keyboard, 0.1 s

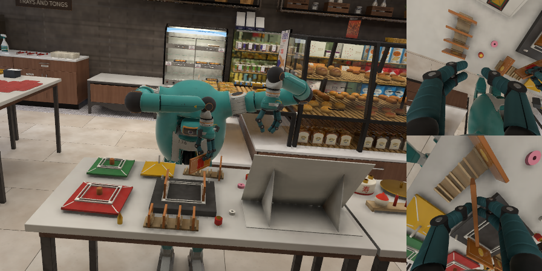R 50 563 1373, 2 100 0, 75 -1 -66, 3, tips 0 -10 145, 12 10 147, -12 10 146. L 313 415 1378, 0 100 0, -95 -1 -32, 24, tips 0 21 145, 12 -20 147, -12 -20 147. Base. Camera 678, 3 32 95, 100 -8 0

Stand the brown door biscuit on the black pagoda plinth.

R> a8 r1 s17 e7 x3
